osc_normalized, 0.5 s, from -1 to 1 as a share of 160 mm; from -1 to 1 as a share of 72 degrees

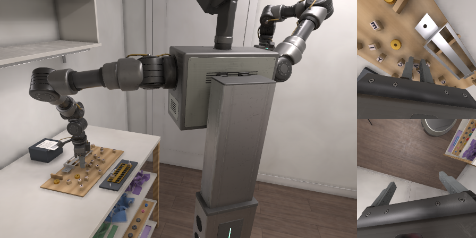R 420 -447 491, 0 0 -100, 0 100 0, 110. L 341 549 43, 0 -1 -100, 100 0 0, 17. Base. Camera -763 423 742, 87 -29 -39, -29 -95 4

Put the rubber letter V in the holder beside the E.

[0.000, 0.000, 0.000, 0.000, 0.000, 0.000, -1.00, -0.131, -0.601, 0.168, 0.005, 0.002, 0.378, 0.76, 0.000, 0.000, 0.000]
